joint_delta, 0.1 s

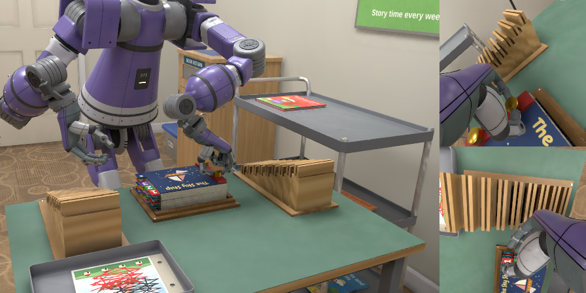R joints 5 36 32 130 67 -99 145, 365 -309 181, 64 65 -42, -30 -30 -91, 28, tips 15 26 125, 21 68 126, 4 69 125, -12 69 121. L joints 99 0 -111 87 -117 104 -20, 432 -10 73, 0 0 -100, -39 -92 0, 10, tips 20 -29 107, 17 -64 108, 7 -43 67, -10 -41 60. Torso joints 457. Base. Camera 1293 -787 538, -70 64 -31, 66 75 4

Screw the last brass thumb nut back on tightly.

R501500499499500500500501t500500500i500500500m500500500r500499500 L509506486525481483473490t500475486i506525483m500500497r500499497
